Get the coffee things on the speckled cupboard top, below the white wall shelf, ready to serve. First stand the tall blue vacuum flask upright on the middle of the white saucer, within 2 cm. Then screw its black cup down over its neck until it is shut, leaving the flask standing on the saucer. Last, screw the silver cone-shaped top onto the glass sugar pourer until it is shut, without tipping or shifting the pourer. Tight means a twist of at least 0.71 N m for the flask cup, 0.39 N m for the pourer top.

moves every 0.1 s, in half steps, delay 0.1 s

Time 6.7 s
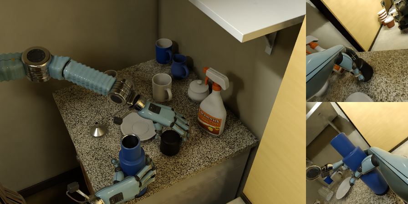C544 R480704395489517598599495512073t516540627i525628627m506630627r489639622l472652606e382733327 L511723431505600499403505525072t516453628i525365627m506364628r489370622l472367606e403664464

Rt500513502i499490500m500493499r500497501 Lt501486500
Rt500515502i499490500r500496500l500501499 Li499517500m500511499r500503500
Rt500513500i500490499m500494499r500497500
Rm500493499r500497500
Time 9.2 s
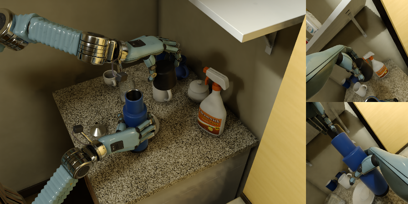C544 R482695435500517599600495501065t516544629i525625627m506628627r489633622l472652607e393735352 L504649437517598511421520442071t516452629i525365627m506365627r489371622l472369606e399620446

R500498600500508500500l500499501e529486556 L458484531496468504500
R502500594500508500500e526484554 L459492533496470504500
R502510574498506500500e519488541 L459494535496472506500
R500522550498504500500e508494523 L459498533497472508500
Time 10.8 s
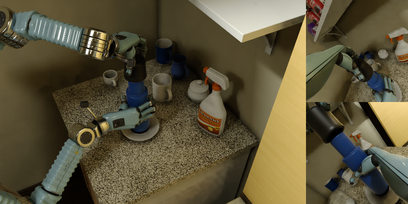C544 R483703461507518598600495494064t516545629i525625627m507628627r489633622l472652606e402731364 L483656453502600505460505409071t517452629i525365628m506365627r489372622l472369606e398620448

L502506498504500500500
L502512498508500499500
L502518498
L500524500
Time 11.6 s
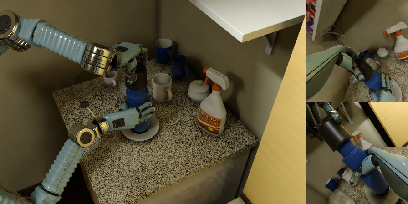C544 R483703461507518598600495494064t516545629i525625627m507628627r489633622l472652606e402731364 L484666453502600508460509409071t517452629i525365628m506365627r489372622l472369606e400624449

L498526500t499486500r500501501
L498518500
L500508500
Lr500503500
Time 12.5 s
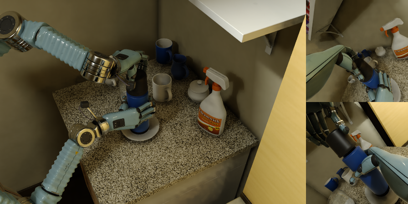C544 R483703460507518598600495494064t516546629i525625627m507627627r489633622l472652606e402731364 L484671453503600509451510413070t515452629i525366628m506365627r488372623l472369606e399625456

L494502504498586502500
L496502502498592502500
L494502504498594502500e425520612
L496504506498588500500
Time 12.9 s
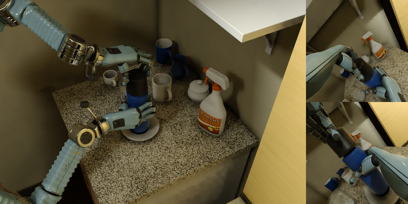C544 R483703460507518598600495494064t516546629i525625627m507627627r489633622l472652606e402731363 L483671454507600506409509459070t515452629i525366628m506365627r488372623l472369606e385621483

L498504504498574500500e456522556
L498502504498566502500
L500502504498562502500
L502502506498560500500e512578523
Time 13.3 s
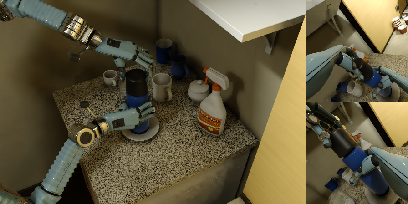C544 R483703460507518598600495494064t516546629i525625627m507627627r489633622l472652606e402731364 L482671454509600501402508517070t516452629i525366628m506365627r488372623l472369606e375626496

L502502506498560500500e529600512
L502500504498558500500e543594489
L502502504500554500500e552568468
L502502504500552500500
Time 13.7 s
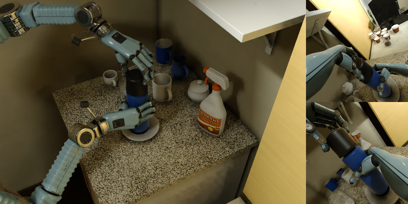C544 R483703460507518598600495494064t516546629i525625627m507627627r489633622l472652606e402731364 L483671455508600496419509558070t516452629i525366628m506365627r488372623l472369606e380645498

L502502502500550502500
L502502500500536500500
hold
hold
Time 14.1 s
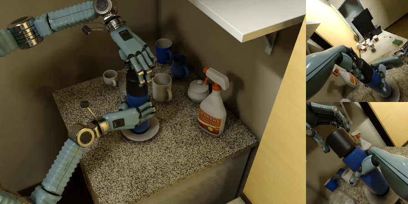C544 R483703461507518598600495494064t516546629i525625627m507627627r489633622l472652606e402731364 L483672456507600493442509581070t516452629i525366628m506365627r488372623l472369606e391648486

hold
Lt501488500i498515500m501509500r501501500
Lt500495500i499507500m500504500
Lt500501500i500499500m500499500r500499500
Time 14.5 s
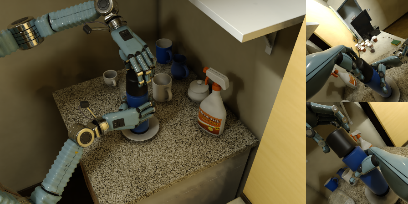C544 R483703460507518598600495494064t516546629i525625627m507627627r489633622l472652606e402731364 L483672456507600493444509582070t516452629i525366628m506365627r488372623l472369606e392648486

Lt500502500i500497500m500497500r499497500l500497500
Lt500503500i500496500m500496500r499495500l500495500
Lt500508499i500493500m500493500r500486500l501489501
Rt499508500r500496501 Lt500510498i500495500m500495500
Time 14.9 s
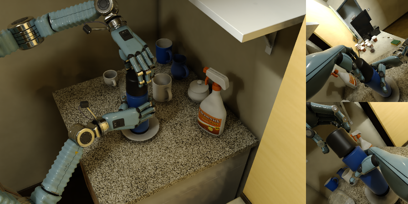C544 R483703460507518598600495494064t516546629i525625627m507627627r489633622l472652606e402731364 L483672456506600493444509582077t516456629i525362628m506362628r488369623l472366606e392648486

Lt500510498m500498500
Lt500503499l500497499
L500498498502482504500
L502500496507456509500t500498500
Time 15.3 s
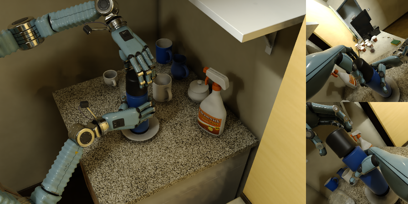C544 R483703460507518598600495494065t516545629i525625627m507627627r489633623l472652606e402731364 L483672456506600493444509583092t516466627i525358628m506357628r488357623l473356607e392648486

L500500498509442511500
L500500498507434509500
L500500496502426504500e454444530
L498500496500424498500
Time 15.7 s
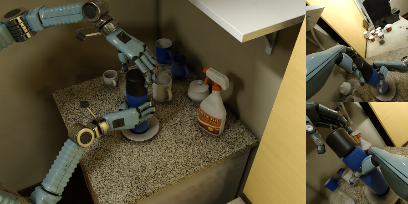C544 R483703461507518598600495494065t516545629i525625627m507627627r489633623l472652606e402731364 L483672456499600500416499554090t516464627i525358628m506357628r488357623l473355606e384644495

L496500496500424498500
L498502494500422500500
L502500494500416498500
L504498496502412498500
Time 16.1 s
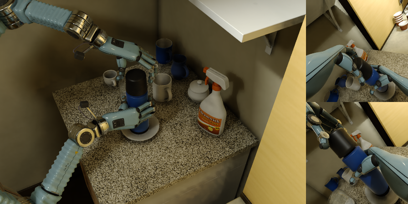C544 R483703461507518598600495494065t516545629i525625627m507627627r489633623l472652606e402731364 L483673455499600500400499497090t516464627i525358628m506358628r488357623l473355606e380631493

L504498498502408500500
L502500496502408500500t500499500i500502499m500502499r500502499l500502500
L502500496502410500500t500498501i500501500m500501500
L504500498502414500500t500497501i500503500m500503500r500503500l500503500e557514365
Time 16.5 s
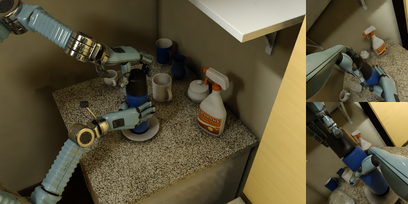C544 R483703461507518598600495494065t516545629i525625627m507627627r489633623l472652606e402731364 L483673454500600499419499441090t516464627i525358628m506358628r488357623l473355606e393627475

L502500498502440500500t500488501i500512500m500512500r500512500l500512500
L498498498504476500500t500501499r500512500l500512500
Lt500501500i500499500m500499500r500504500l499503500
Lt500494501i499502501m500501500
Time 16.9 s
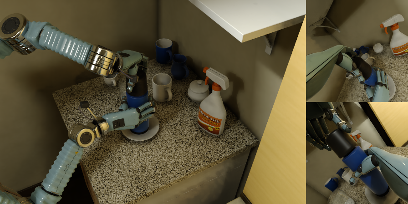C544 R483703460507518598600495494065t516545629i525625627m507627627r489633623l472652606e402731364 L484673453500600499460499409079t516460627i525365627m506364627r488369622l473367606e401629455

L500500498t500484502i499507501m500502500
Lt500482501i499512501m500506500
L500500502500526500500m500507500
L498500504500560500500t501485501i499515501m500510500r500502500l500502500
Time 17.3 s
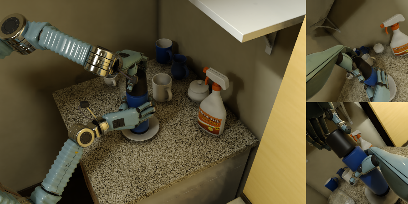C544 R483703461507518598600495494065t516545629i525625627m507627627r489633623l472652606e402731364 L484673453500600500459500409076t516456628i525364628m506363627r488368622l472364606e401629454

L496502506498580500500e444482625
L496502506498590500500t501486500
L498502504498594500500
L498502504498594500500e438524597
